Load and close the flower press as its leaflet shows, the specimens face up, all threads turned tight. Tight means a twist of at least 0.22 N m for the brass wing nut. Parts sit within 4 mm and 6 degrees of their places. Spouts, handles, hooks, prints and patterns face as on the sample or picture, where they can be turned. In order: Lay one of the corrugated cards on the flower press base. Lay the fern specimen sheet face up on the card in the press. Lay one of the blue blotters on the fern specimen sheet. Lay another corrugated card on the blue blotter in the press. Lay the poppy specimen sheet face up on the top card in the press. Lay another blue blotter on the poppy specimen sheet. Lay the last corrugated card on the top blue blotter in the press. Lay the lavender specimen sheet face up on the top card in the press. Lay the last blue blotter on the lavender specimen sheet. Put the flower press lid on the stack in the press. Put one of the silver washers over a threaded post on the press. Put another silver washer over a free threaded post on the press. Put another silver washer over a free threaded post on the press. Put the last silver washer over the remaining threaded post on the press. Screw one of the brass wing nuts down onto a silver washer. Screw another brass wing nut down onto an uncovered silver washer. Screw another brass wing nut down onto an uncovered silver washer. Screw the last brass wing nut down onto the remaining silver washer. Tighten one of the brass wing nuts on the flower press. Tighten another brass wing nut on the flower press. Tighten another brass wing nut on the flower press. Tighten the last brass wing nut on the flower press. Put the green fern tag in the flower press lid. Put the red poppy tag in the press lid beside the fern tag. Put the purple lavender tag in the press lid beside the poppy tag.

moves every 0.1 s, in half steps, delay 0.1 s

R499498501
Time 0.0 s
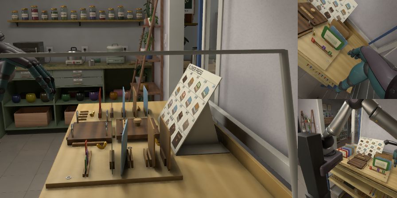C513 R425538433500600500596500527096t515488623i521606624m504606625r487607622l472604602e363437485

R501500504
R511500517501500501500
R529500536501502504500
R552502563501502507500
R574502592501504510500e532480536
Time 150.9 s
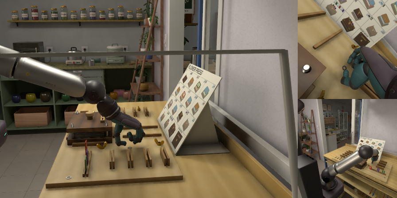C513 R484598500503600501595497531011t518528607i518566608m506543574r490540566l479539560e377514471

hold
R499502501
R497506500
R496512501
R496514501
R497514500
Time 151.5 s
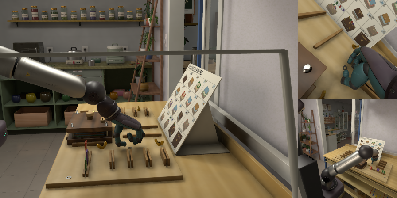C513 R484600500503600501595497531011t518528607i518566608m506543574r490540566l479539560e377515471

R499514501
R499512501
hold
R499498501
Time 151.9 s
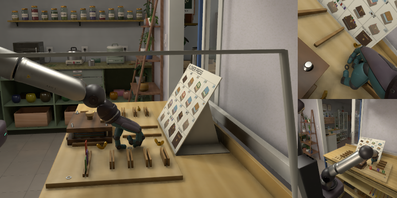C513 R484602500503600501595497531011t518528606i518565608m506543574r490540566l479539560e378516471

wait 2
Rt500501500
R497498500
hold
Rt500505500i500495500
hold
Ri501495500
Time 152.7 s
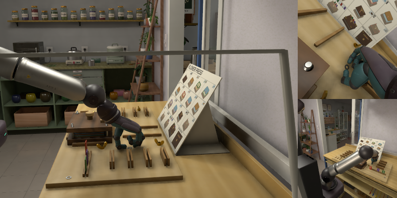C513 R484602500503600501595497531007t518531606i518563608m506543574r490540566l479539560e378515471

R499500501t500502500i501495500
Ri501495500
Ri500497500
Rt500500499i500498499m500500499l500500499
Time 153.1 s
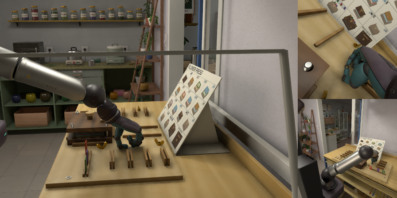C513 R484602500503600501595497531003t517533607i519559609m506543574r490540566l479539560e378515471

R497502500t500502498i500497498m501500497r500500497l500500497
hold
R497500500t501504498i501496498m500500497r500500497l501500497
Rm500500497r500500497l501501498
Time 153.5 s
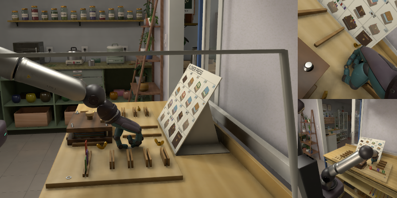C513 R484602500503600501595497531002t517533606i518558608m507543571r490540563l479539557e378516471

Rm500500497l501501498
Rm500500497r500500497l500500498
hold
Rm500500497r500501498l500501498
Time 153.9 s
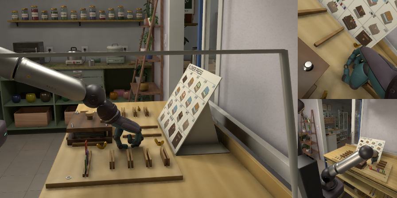C513 R484602500503600501595497531002t518533606i519558608m506543567r490540559l479539554e378516471

R497498500t500502499i500497499m500500499r500501500l500501499
R497492500499500501500t500501500i500499500m500500501r500500501l500500501
R499486501t500498500i500502500
R499478501t500496500i500504500
R499476501t500494501i499507500m500500502r500500502l501500501
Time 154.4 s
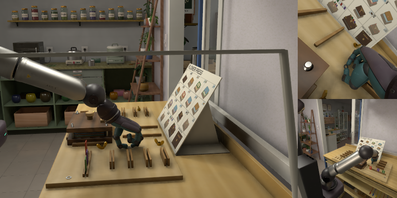C513 R484601500502600501595498531003t518533606i519559608m506543567r491540560l479540554e378515472

Rt500497500m500500504r500500503l500500502
Rm500500505r500501503
Rt499500500m500500504r499501503l500500502
Rm500500503r500500502l500500502
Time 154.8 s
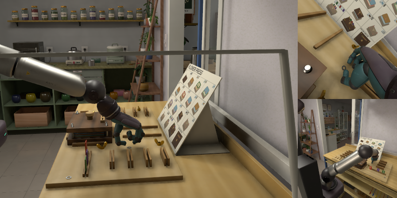C513 R484598500502600501595498531010t518529606i518565608m506543572r491540563l478540556e377514472

Rr500500502
Rr500500502l500500502
R497502503
R494506503
R494508503l501499501
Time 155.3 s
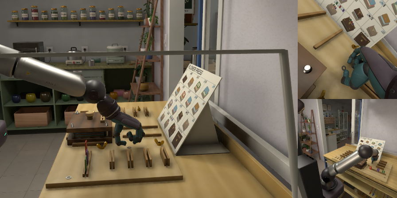C513 R484599500502600500595498531011t517528607i518566608m506543574r490541566l478540559e377514472

R494508503
R497510503
R497512503
R497514503
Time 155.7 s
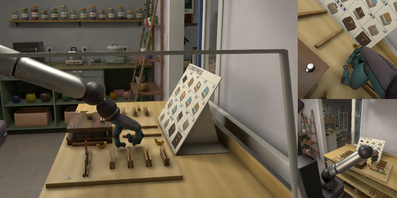C513 R484601500502600500595498531011t517528607i518566608m506543574r490540566l479539560e378514472

R497514503
hold
R499498501
hold
hold
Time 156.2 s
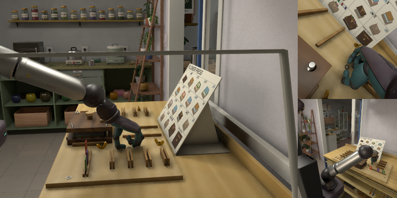C513 R484602500502600500595498531011t517528606i518565608m506543574r490540566l479539560e378515472

Ri499500500
hold
Rt501500500
Rt501503500i500498500
Rt501505500i501495500
Rt500505500
Ri501495500
